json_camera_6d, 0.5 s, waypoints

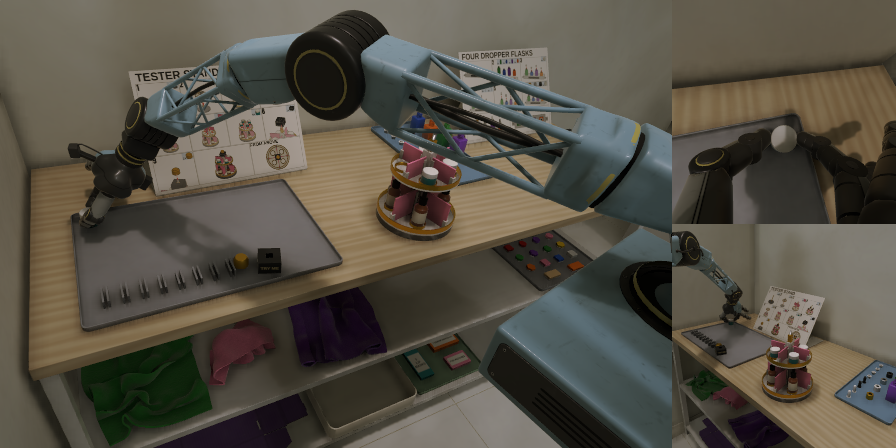R -543 -30 1021, -68 60 43, -17 -70 70, 32, tips 0 -29 176, 30 124 157, 0 26 179, -30 120 161. Camera 684, 10 -80 -60
{"arm": {"position": [-0.543, -0.030, 1.021], "rotation": [-0.717, -0.396, -0.574, -0.170, -0.698, 0.695], "gripper": 0.032, "thumb": [0.000, -0.029, 0.176], "index": [0.030, 0.124, 0.157], "middle": [0.000, 0.026, 0.179], "ring": [-0.030, 0.120, 0.161]}}

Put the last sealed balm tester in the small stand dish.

{"arm": {"position": [-0.543, -0.030, 1.021], "rotation": [-0.716, -0.398, -0.574, -0.169, -0.699, 0.695], "gripper": 0.014, "thumb": [0.000, -0.015, 0.171], "index": [0.030, 0.112, 0.167], "middle": [0.000, 0.004, 0.170], "ring": [-0.030, 0.112, 0.168]}}
